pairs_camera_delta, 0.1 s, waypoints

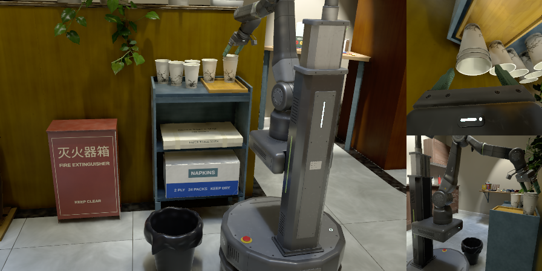R 152 -447 2085, -43 64 64, -67 24 -70, 97. Base. Camera 1229, 3 -94 -35

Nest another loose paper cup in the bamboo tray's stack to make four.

position x=-19 y=-35 z=-23 rotation rx=+0.1 ry=-0.7 rz=+0.3 | base forward=+0 left=+0 turn_left=+0.0
